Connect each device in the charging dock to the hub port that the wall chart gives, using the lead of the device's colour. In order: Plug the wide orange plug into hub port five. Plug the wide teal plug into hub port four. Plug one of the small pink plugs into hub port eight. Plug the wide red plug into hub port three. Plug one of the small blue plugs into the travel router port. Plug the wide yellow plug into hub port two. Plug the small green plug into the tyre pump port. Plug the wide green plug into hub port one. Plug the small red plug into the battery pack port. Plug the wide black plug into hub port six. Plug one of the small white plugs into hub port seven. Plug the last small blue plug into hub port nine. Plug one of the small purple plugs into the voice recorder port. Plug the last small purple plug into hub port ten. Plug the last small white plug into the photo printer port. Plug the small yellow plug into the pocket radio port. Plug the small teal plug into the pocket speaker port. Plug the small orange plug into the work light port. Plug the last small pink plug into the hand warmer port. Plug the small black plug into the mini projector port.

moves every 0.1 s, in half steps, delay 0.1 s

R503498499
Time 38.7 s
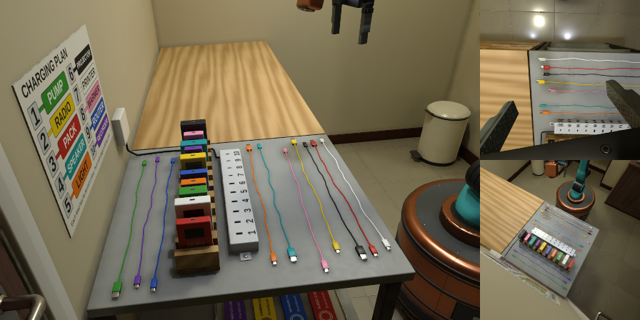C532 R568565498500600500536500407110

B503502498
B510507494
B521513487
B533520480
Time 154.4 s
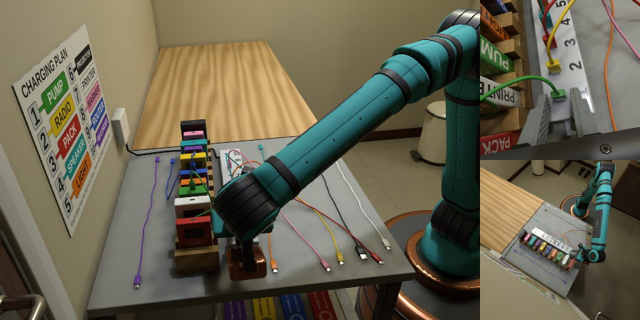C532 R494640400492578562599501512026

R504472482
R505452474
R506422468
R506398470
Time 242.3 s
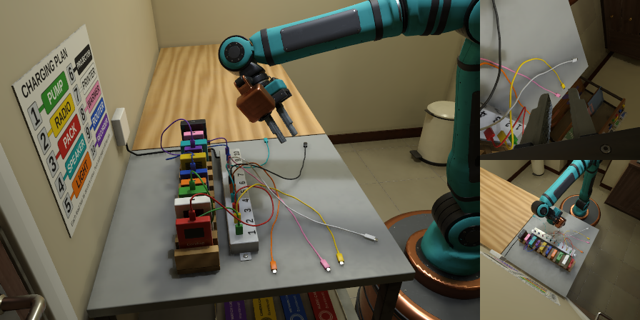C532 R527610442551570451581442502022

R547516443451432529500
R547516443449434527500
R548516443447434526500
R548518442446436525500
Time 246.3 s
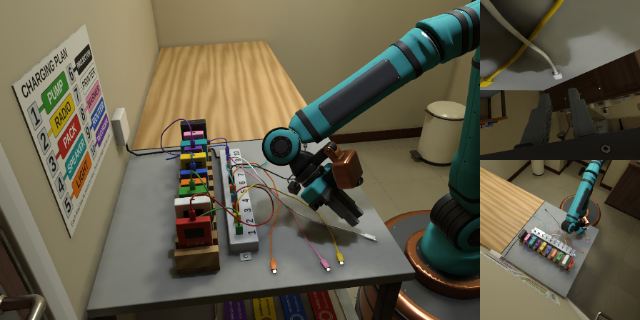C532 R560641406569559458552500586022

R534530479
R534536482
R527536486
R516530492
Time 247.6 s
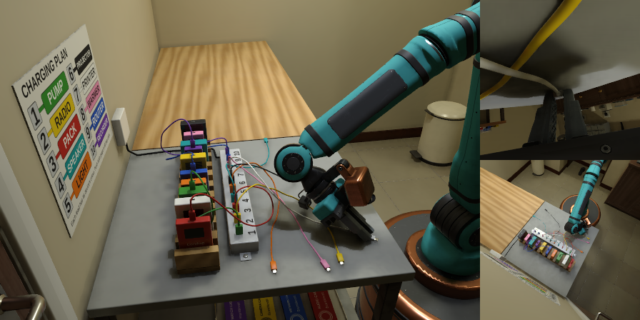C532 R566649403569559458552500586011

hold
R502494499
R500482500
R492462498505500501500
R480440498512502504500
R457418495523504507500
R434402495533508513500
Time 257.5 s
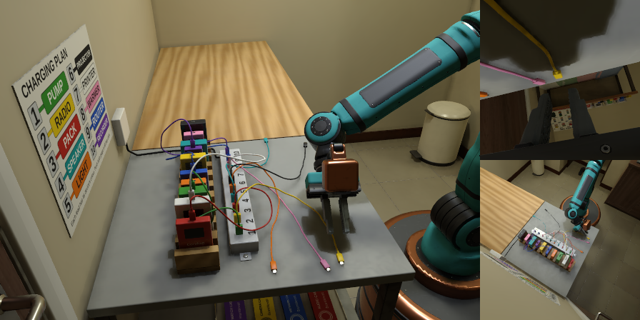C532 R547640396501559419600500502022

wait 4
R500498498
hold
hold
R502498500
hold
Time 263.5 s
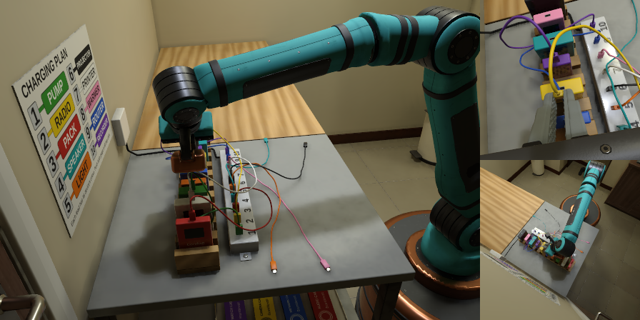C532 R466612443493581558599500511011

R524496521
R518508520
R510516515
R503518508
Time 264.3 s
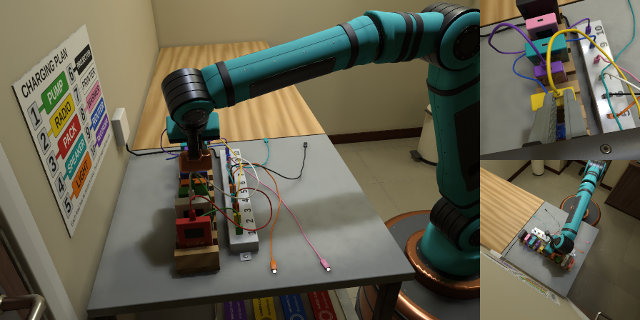C532 R469615446493581558599500511011

R470500497
R480498500
R492494501
R506494503
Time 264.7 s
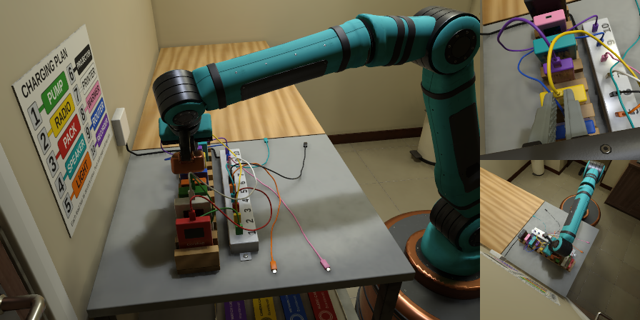C532 R464615446494581558599500511011

R514494502
hold
hold
hold
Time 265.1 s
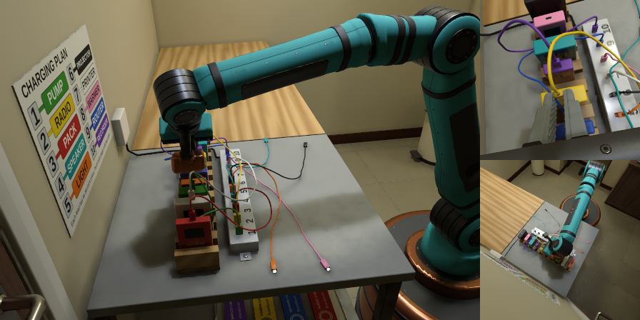C532 R466614446493581558599500511011

hold
R502496502
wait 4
R504502500
R504506500
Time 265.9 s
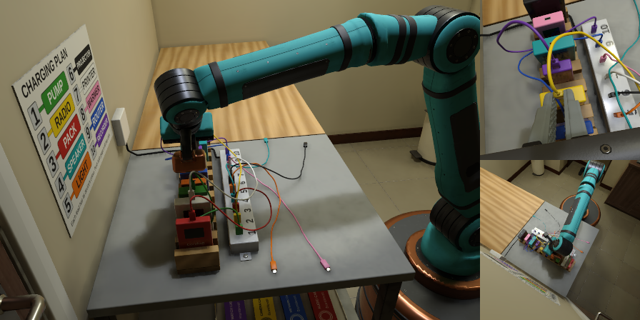C532 R466614446493581558599500511011

R502508500
R502510502
R502510502
R502512502
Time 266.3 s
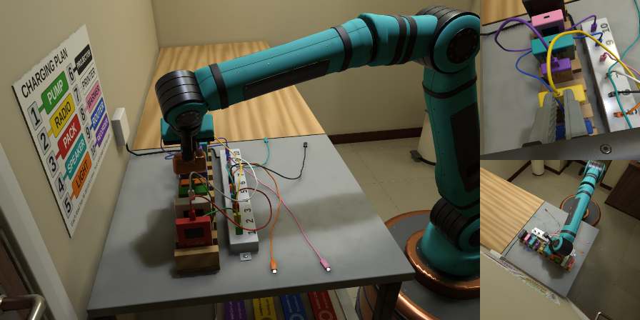C532 R466615446493581558599500511011

R502516504
R502518504
hold
R502516502
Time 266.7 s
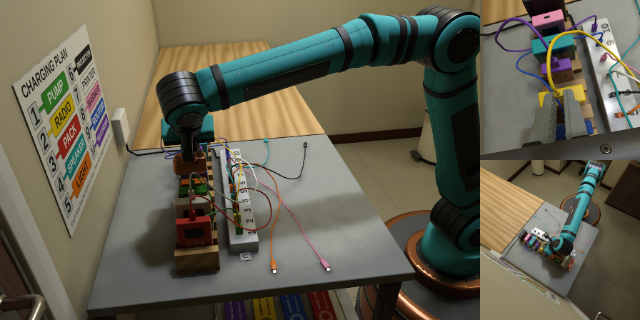C532 R466616446493581559599501511011

R502508502
R502506502
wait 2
R502504502
R502502500500500498500
hold
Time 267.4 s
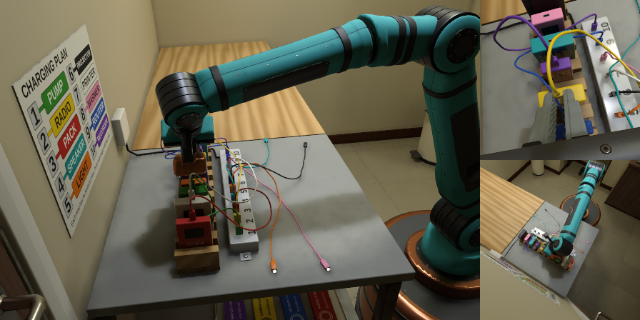C532 R466616446493581558599500511011

R502506502
R502512502
R502516502
R502518502
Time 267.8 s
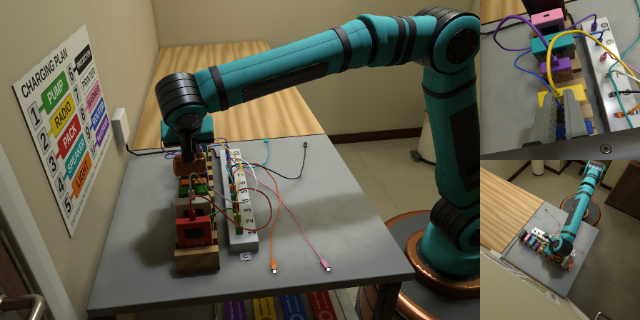C532 R466616446493581559599500511011

R502520502498502498500
R502512504
R502506502
R502502500
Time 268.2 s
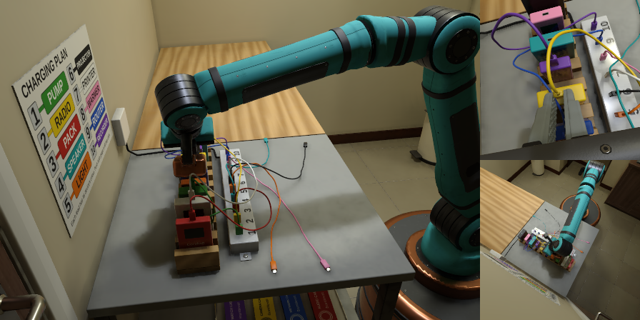C532 R466617446494581558599500511011

hold
hold
R502496500
hold
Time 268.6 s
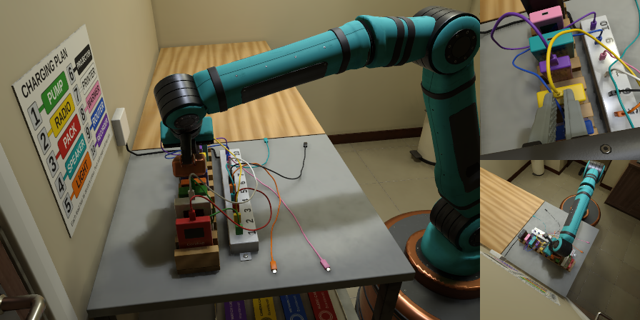C532 R466617446494581558599499510011

hold
hold
hold
R502498502500500500511
hold
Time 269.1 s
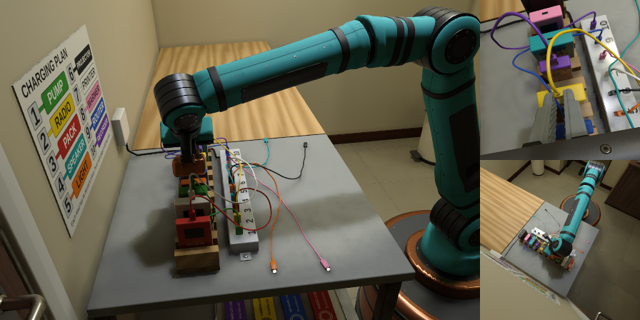C532 R466617446495581558599499510011

hold
hold
R502494498
R503490494
R504474484
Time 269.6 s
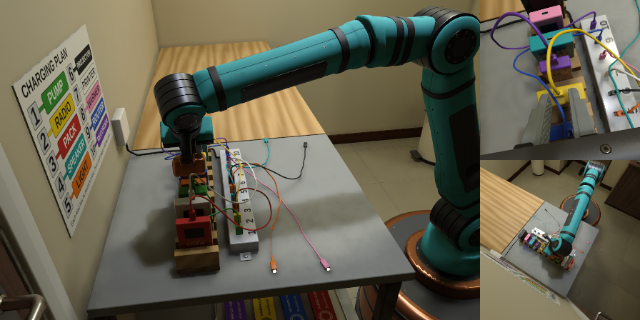C532 R466617445495582558599499510022

R505454474
R507428471502502502500
R509408475501506506500
R515402492503516514500
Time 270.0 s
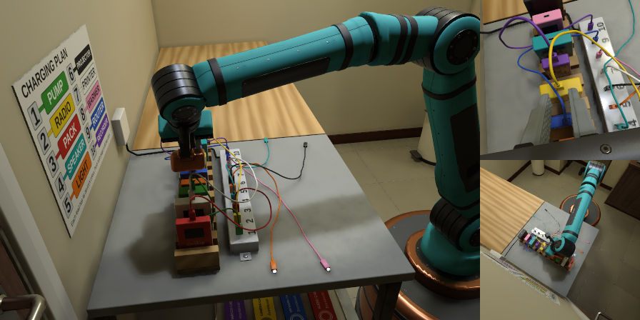C532 R466610442495581558599500510022

R521410512502530522500
R532430533501546534494
R538452550502560546500
R545472559503568554500
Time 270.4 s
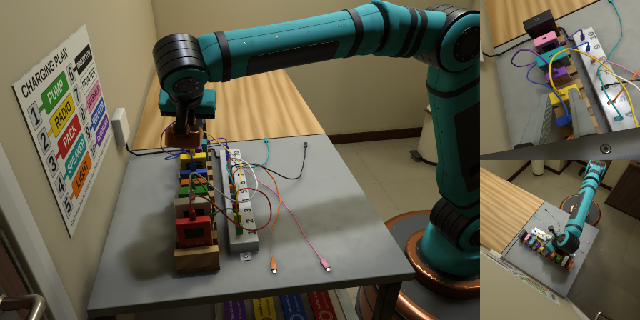C532 R470596444494580560598515489022

R549482563504572558500
R550486563504572560500
R550488564503572562500
R550490563503572562500
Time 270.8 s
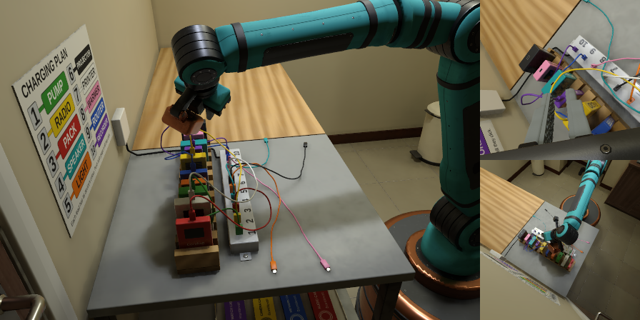C532 R477594454493576564577545455016

R551494563502572563500
R548498564503570563500
R549502564503570565500
R550508563503568565500
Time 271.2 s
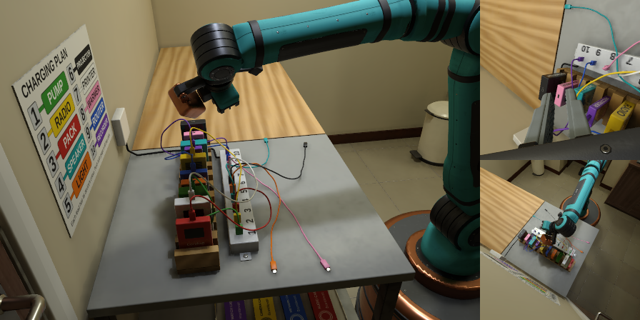C532 R484593463493574567542563435016

R550512563502568567500
R551516562502566568500
R549522562503566569500
R550526563502566570500
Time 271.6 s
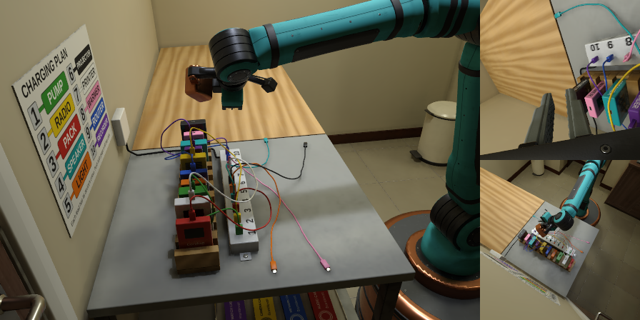C532 R492596474493570571485570430016

R548534563503564571500
R549538562503564570500
R550542561502562572500
R550546562503562571500
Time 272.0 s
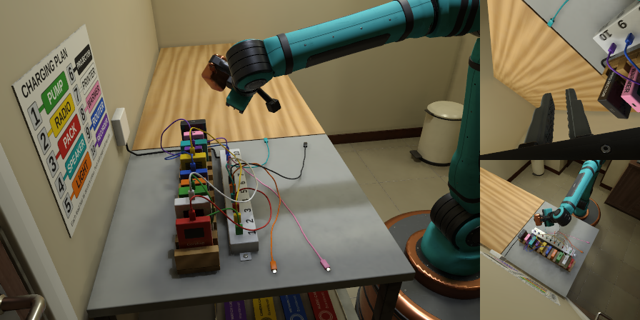C532 R500602483492566575438556445016

R550554561503560572500
R548570557503556570500
R546590554502552567500
R541610548501544559500
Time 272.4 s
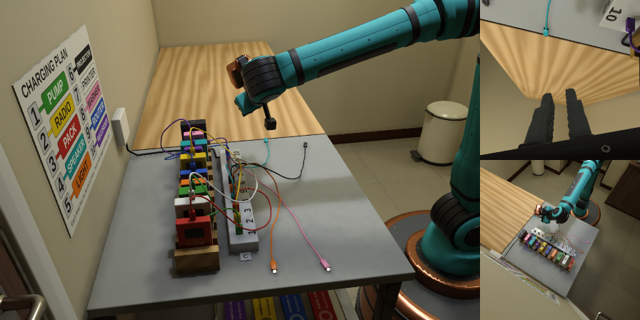C532 R507612493492562578408526470016

R534628538500538551500
R526628529501528537500
R518618520499520524500
R513594510500510514500
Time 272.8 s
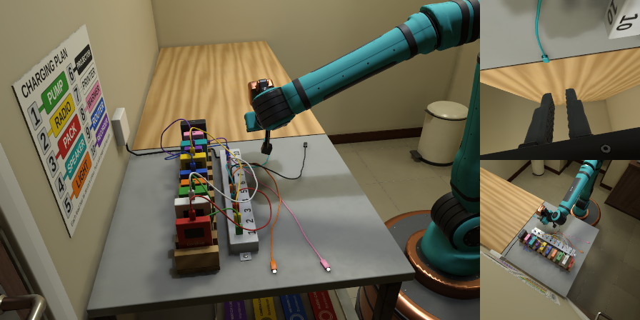C532 R511632498492559580401504487016

R507564505
R506536501
R502516500
hold
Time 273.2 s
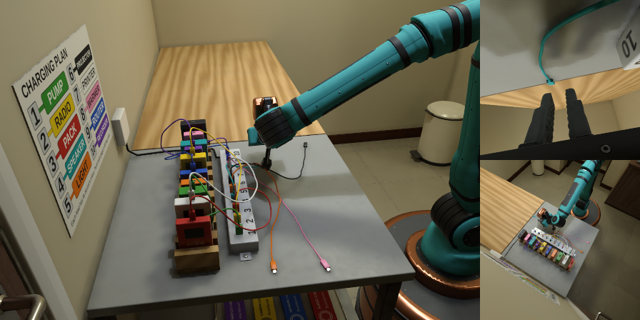C532 R512640499491559580401501489016

hold
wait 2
R505498511500500500505
R509498523
R517498544500502500500
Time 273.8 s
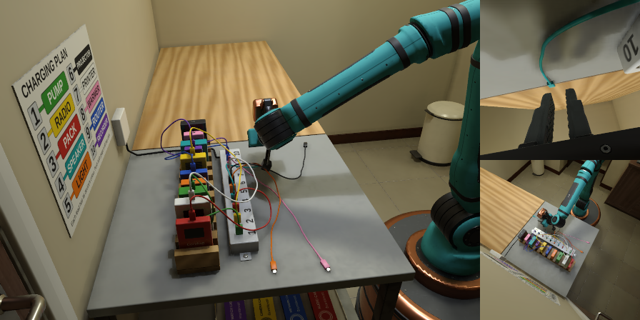C532 R512641499491559580401501489021

R520496557
R520496557
R517496546
R513496530
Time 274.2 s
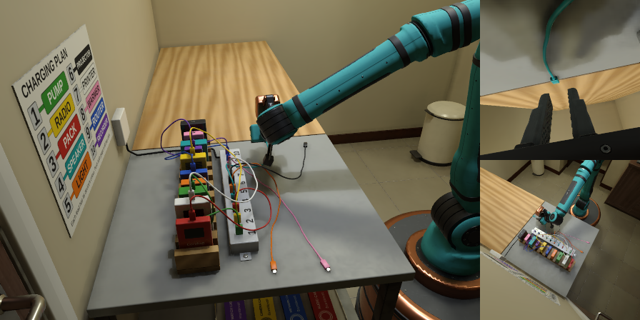C532 R515641508492559580401501490021

hold
hold
hold
hold
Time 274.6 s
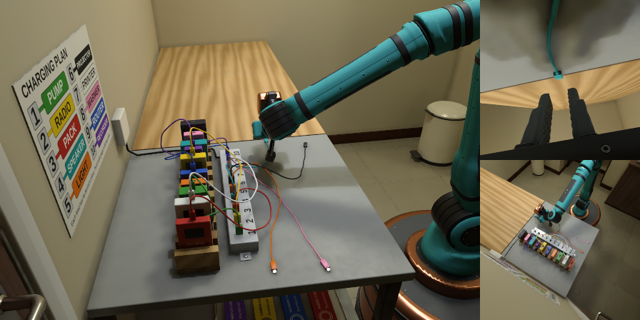C532 R516641510492559580401501490021

R501502508
R500508516
R499520532502500502500
R496530540
R496536538
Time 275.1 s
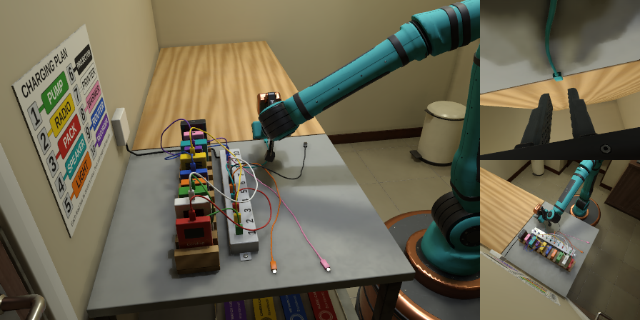C532 R515643514492559581401500490021

R497536530
R500528516
R501520508
R502510502
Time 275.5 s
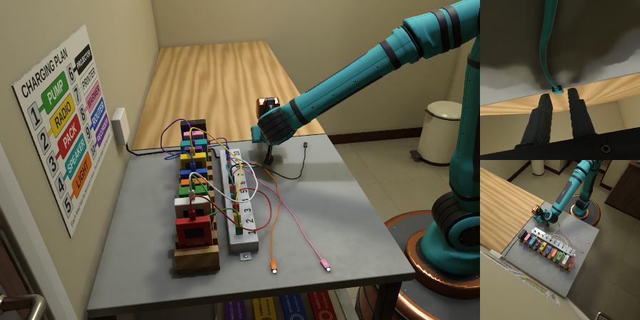C532 R515649518492559581401500490021

hold
R502500500
hold
R502500500500500500479
hold
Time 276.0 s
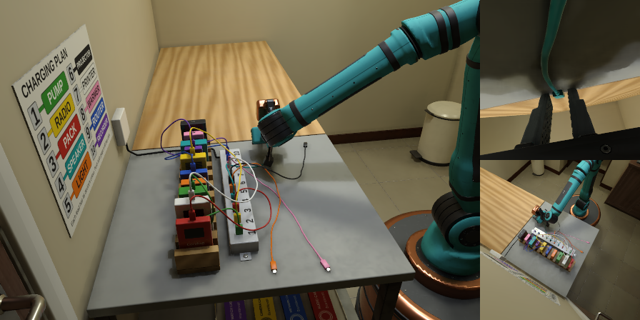C532 R515649518492558581401500490018

hold
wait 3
R502492500
R502480500498500500500
R496454496494500499500
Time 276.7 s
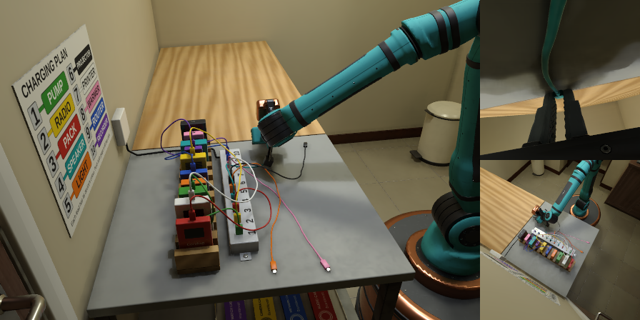C532 R515649518492558581401500490011

R491426491490500499500
R480396482482500498500
R470374475472500497500
R457360465462500496500
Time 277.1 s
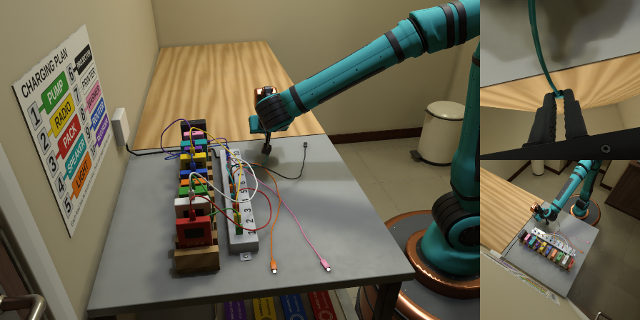C532 R512636516492565576401500490011

R444356454450500495500
R430362442440500494500
R419372431428500493500
R408384420418500494500
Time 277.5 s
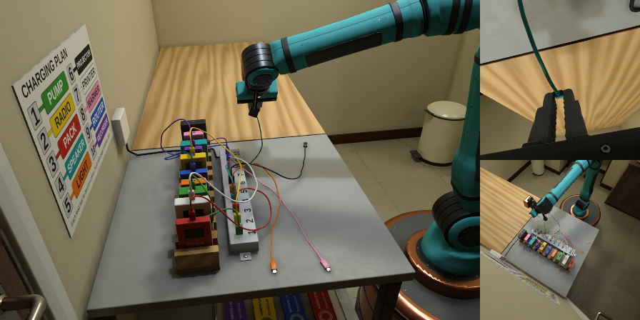C532 R504617510495581558401501490011

R400396414412498493500
R394410409408498493500
R391422407406498491500
R391436406405500490500
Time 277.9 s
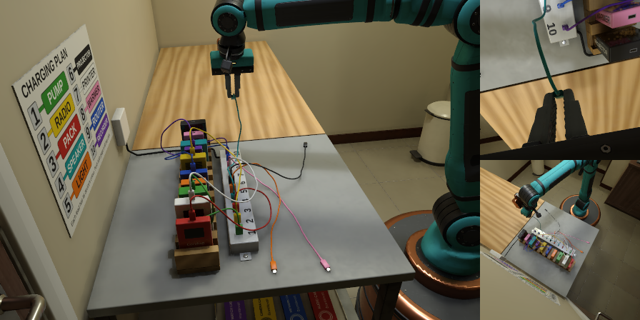C532 R487599495499599510401500489011

R393450406405500490500
R399470413409500490500
R408492420416500491500
R427526436432500493500
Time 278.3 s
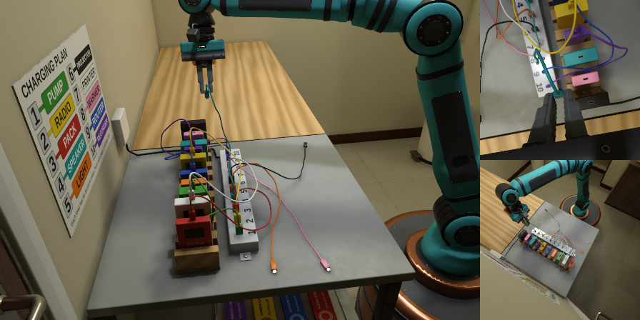C532 R470593481504593463401500489011

R445558452448500494500
R469584470468502496500
R485598486
R497592494494502499500
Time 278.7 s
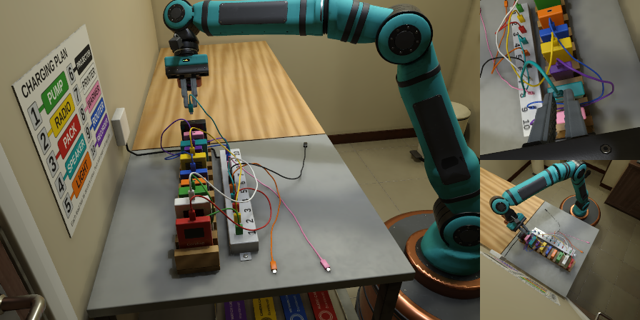C532 R463604475506582443401500489011

R502578498
R502556498
R502538498
hold
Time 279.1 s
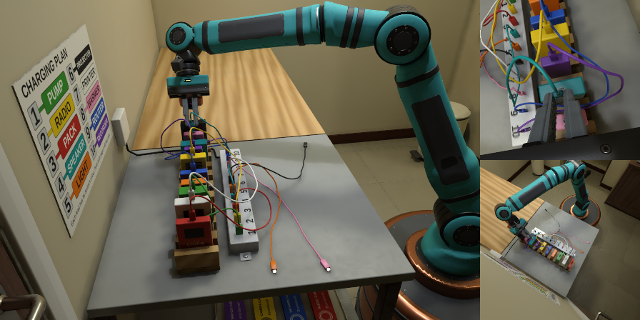C532 R463615475506581442401500489011

R502508498
hold
hold
hold
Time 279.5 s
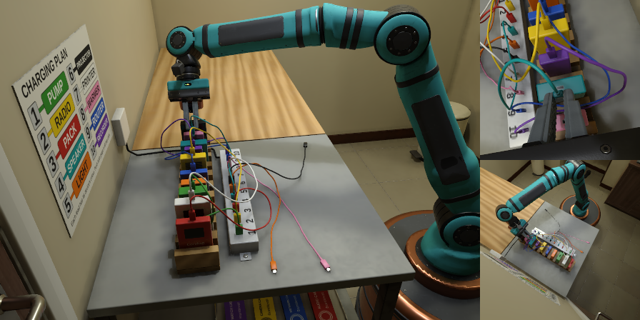C532 R463616475506581442401500490011

hold
hold
R502496496
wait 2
R502498496
R503498492
R503500488
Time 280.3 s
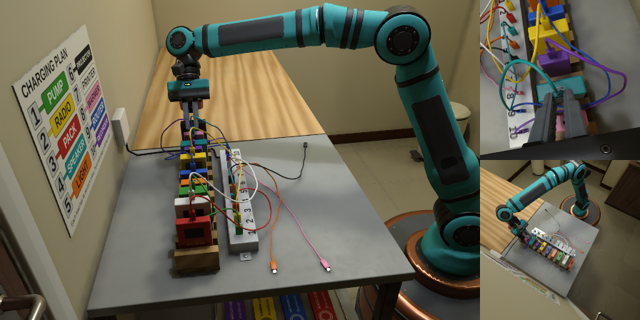C532 R463616474506581442401500490011

R504500484
R504500482
R506500483
R505502487
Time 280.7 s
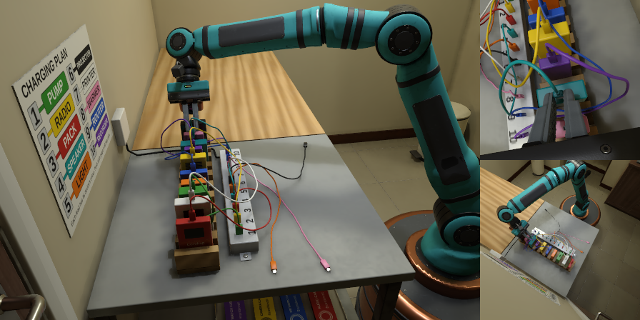C532 R463617472506581442401500490011

R505504490
R503508494
R502512496
R502512498
